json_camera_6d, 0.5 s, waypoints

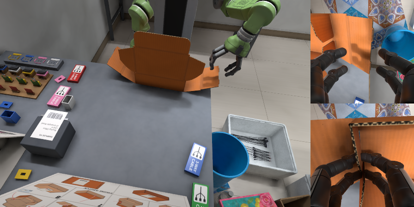R -68 -172 890, -5 69 72, 98 19 -11, 0, tips 18 -9 144, 18 3 143, -18 7 145, -18 -5 144. L 277 -152 800, -33 62 71, 92 37 11, 54, tips 19 35 147, 18 -35 146, -18 -35 147, -18 35 146. Base. Camera 634, 3 -62 -79
{"right": {"position": [-0.068, -0.172, 0.890], "rotation": [0.212, -0.699, 0.683, 0.976, 0.190, -0.109], "gripper": 0.000, "thumb": [0.018, -0.009, 0.144], "index": [0.018, 0.003, 0.143], "middle": [-0.018, 0.007, 0.145], "ring": [-0.018, -0.005, 0.144]}, "left": {"position": [0.277, -0.152, 0.800], "rotation": [0.196, -0.695, 0.691, 0.922, 0.370, 0.111], "gripper": 0.054, "thumb": [0.019, 0.035, 0.147], "index": [0.018, -0.035, 0.146], "middle": [-0.018, -0.035, 0.147], "ring": [-0.018, 0.035, 0.146]}, "base": [0.000, 0.000, 0.000]}

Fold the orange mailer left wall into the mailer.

{"right": {"position": [-0.068, -0.166, 0.899], "rotation": [0.214, -0.705, 0.676, 0.975, 0.192, -0.108], "gripper": 0.000, "thumb": [0.018, 0.020, 0.125], "index": [0.018, -0.036, 0.111], "middle": [-0.018, -0.036, 0.110], "ring": [-0.018, 0.036, 0.111]}, "left": {"position": [0.336, -0.100, 0.846], "rotation": [0.207, -0.764, 0.611, 0.834, 0.464, 0.299], "gripper": 0.055, "thumb": [0.019, 0.036, 0.147], "index": [0.018, -0.036, 0.146], "middle": [-0.018, -0.036, 0.147], "ring": [-0.018, 0.036, 0.146]}, "base": [0.000, 0.000, 0.000]}
